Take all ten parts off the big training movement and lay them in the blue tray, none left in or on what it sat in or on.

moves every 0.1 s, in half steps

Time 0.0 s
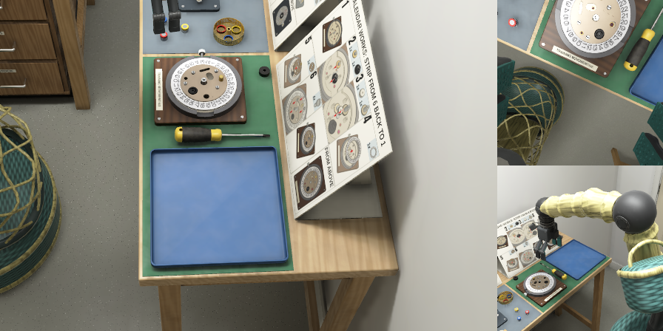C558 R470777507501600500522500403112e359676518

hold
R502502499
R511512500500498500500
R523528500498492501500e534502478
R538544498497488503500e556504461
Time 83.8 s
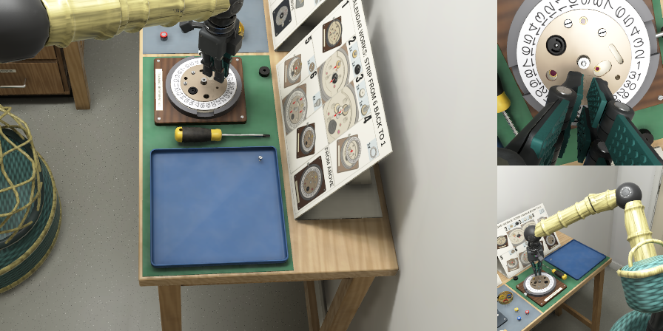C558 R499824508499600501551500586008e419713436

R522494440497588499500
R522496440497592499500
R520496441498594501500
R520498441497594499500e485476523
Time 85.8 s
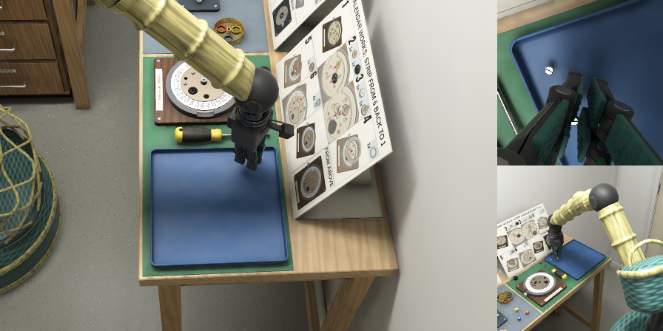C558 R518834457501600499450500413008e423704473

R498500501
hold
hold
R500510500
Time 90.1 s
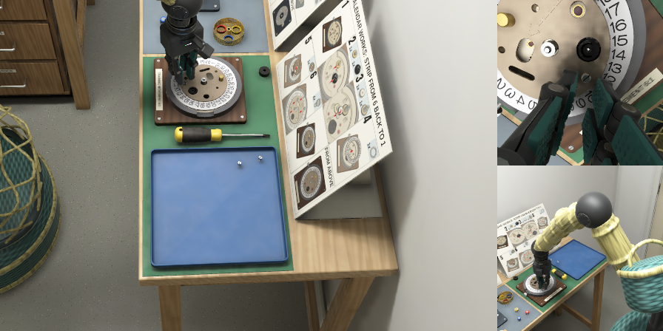C558 R480832513499600501415500447017e396690518

R500518500
R498512501
R498508501
R498506501500500500483
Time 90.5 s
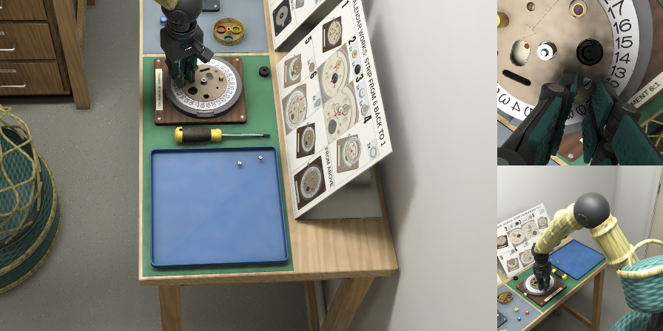C558 R480835513500600501415500447017e398690518

hold
R500506500501498502500
hold
hold
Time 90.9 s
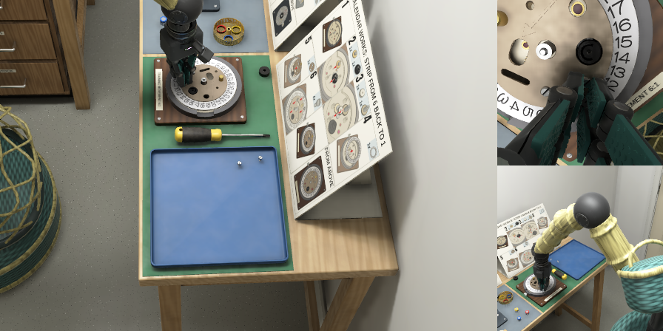C558 R479835513499600501415500447007e398691518

R500504500500492500500
R497504499500482500500
R497504499500472500500
R497504497501460502500
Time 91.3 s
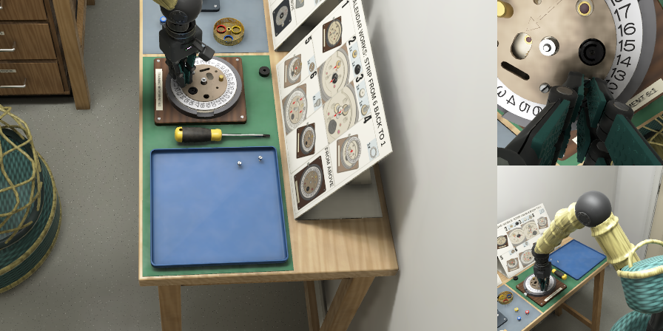C558 R479835512499600500422500437007e398690515

R496504495503446501500
R495504491503434501500
R496504489503416501500
R497504486501400502500
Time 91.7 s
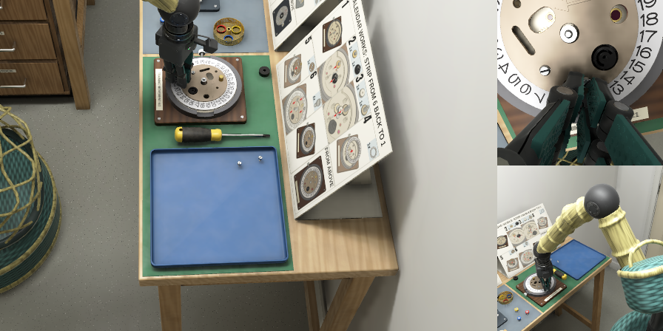C558 R478835511499600500463500407007e400688501

R499504485501394502500
R502504484503392501500
R505504485503392501500
R508504486501394502500
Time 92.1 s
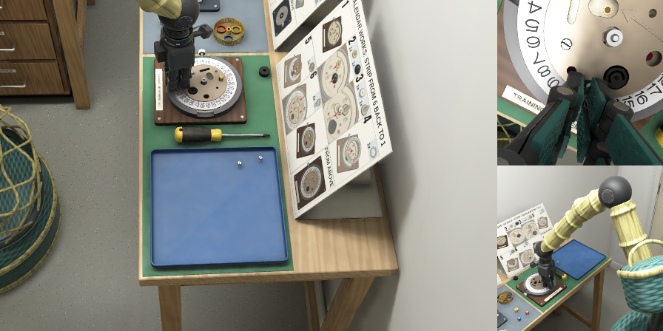C558 R478835507499600499542500409007e403689480

R509504490501410502500
R509504495500430500510
R506504498500460500507
R501502502500494500500
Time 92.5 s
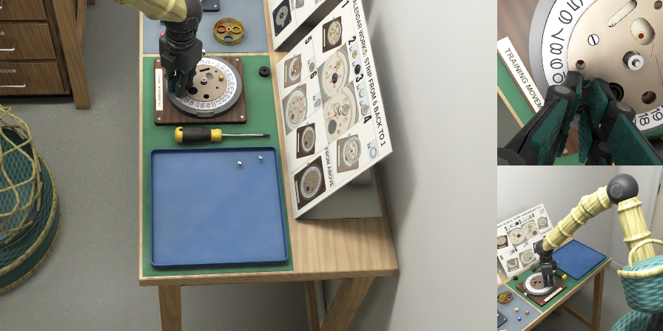C558 R479835505499600498581500442014e406692467

R496500506500536500500
R493496509500574500503
R490496512500596500500e481482578
R491496516500602500500e482484586
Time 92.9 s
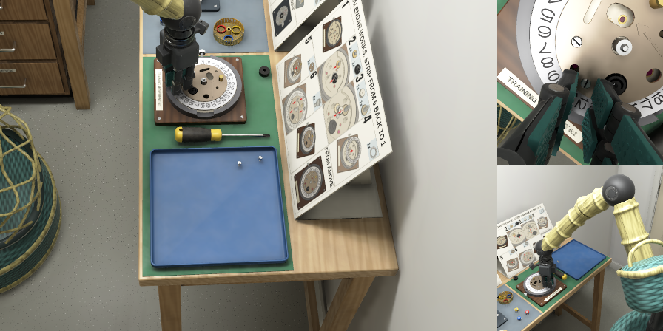C558 R478834507499600499545500411017e403689478

R498498516498604501500e485490594
R502500516498606501500e486496597
R502504516500606500500
R504504516500604500500
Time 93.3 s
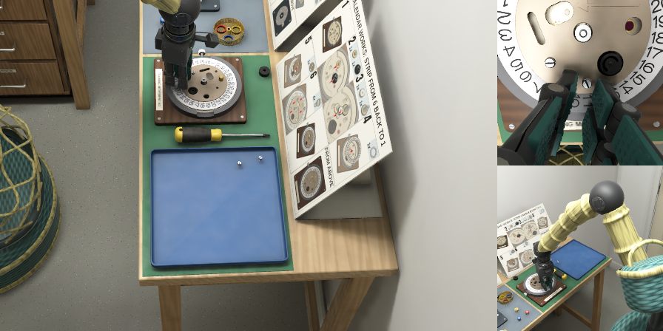C558 R478834511498600501466500406017e400688499

R507506512498604501500
R511506511497598499500
R507506506499560498500
R502506499500520500500
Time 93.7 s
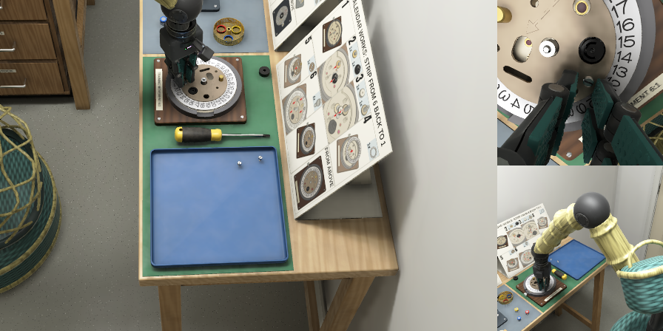C558 R480835513500600501415500447017e398690517

hold
hold
R499506498501496502483
R499506498501488502500
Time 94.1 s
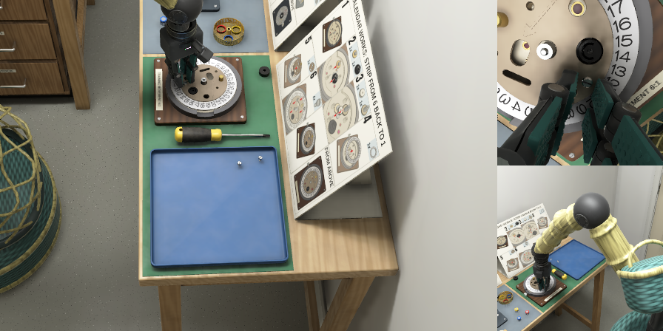C558 R480835513500600501415500448017e398691518

R495506493501452502500
R492504490500414500500
R491504487502396499500
R494504485503390501500
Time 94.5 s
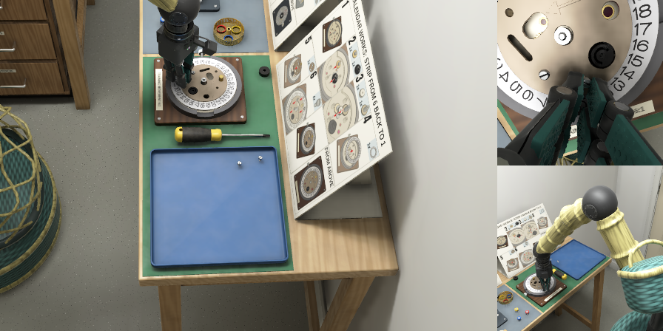C558 R478835511499600500453500412007e399688504

R498504484501390502500
R501504485501390502500
R505504485501390502500
R508504486503392501500
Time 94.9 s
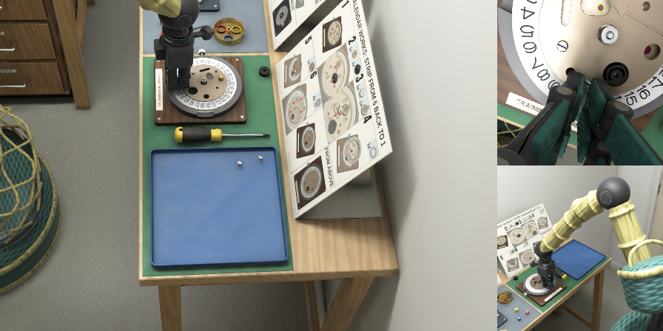C558 R477835508499600499523499403007e403688483

R508504488503398501500
R510504492502410499510
R507504497500444500506
R503502501500486500500
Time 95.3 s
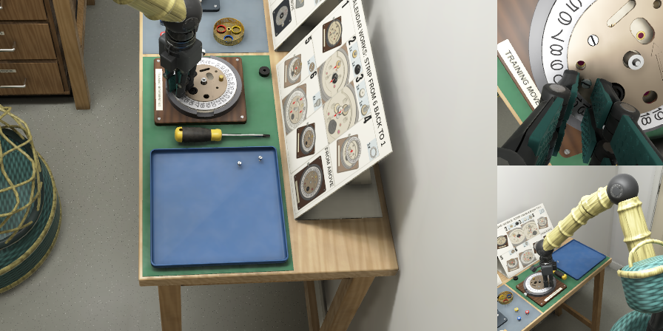C558 R479835505499600499579500439015e406692467

R496498506500534500500
R493496509500572500504
R492494514500592500500e482482576
R493496516500602500500e482486586
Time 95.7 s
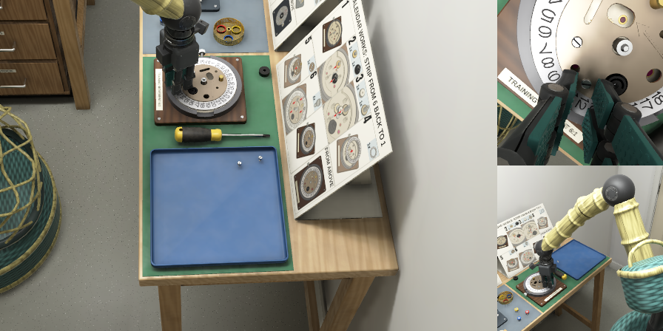C558 R478834507499600499554500416017e403689478

R495500515498604501500e483490594
R499500515498604501500
R504502516500606500500
R506504515500606500500
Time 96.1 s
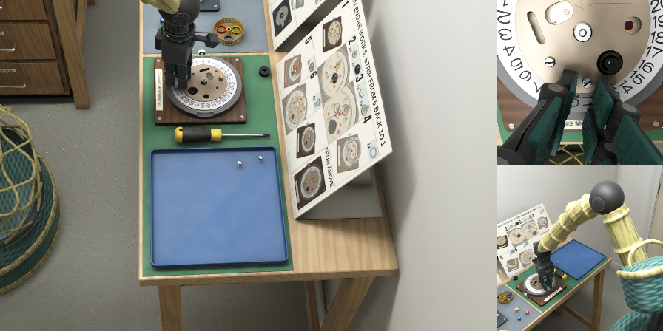C558 R478834510498600501466500406017e400688499

R508506514498604501500
R509506512497596499483
R507506506499558498500
R502506499500510500500
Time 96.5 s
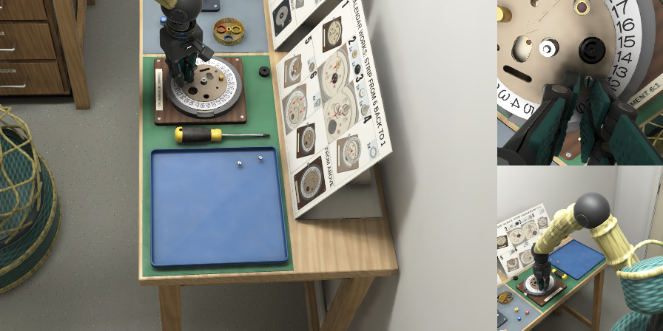C558 R479835513499600501416500447008e397691518

R497504493501456502500
R493504488500414500500
R494504485502396499500
R496504484503390501500
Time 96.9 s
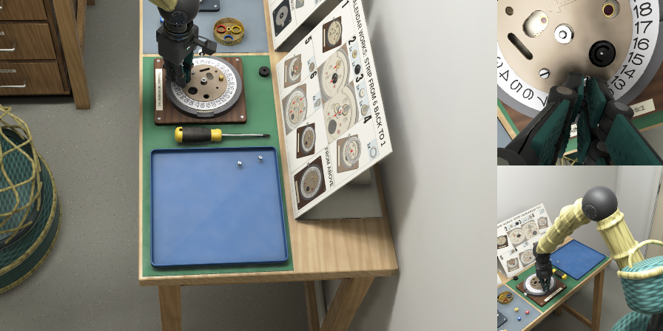C558 R478835511499600500453500412007e399688505

R500504483503390501500
R502504484503390501500
R507504484500390500500
R509504486502390499500
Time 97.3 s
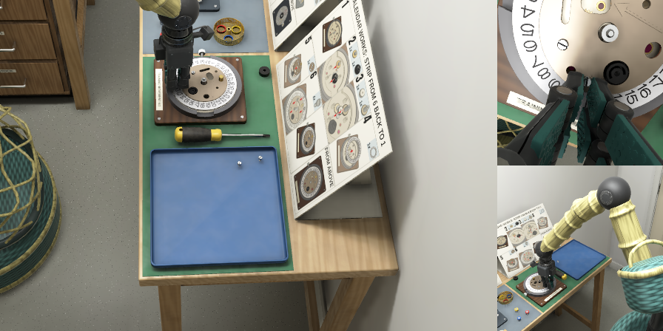C558 R477835508498600499522500403007e402688483

R511504489502398499500
R512504493502410499510
R510502498500446500506
R503502501498486501500
